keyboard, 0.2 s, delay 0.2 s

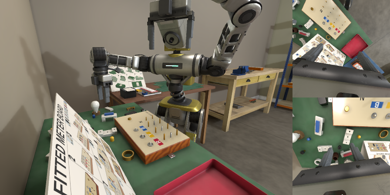R -211 207 666, 0 100 1, 70 1 -71, 54. L 71 -25 474, 0 100 0, 87 0 -50, 110. Base. Camera 1183, 0 29 96, 100 2 0

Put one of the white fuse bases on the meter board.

R> d3 f35 s12 e8
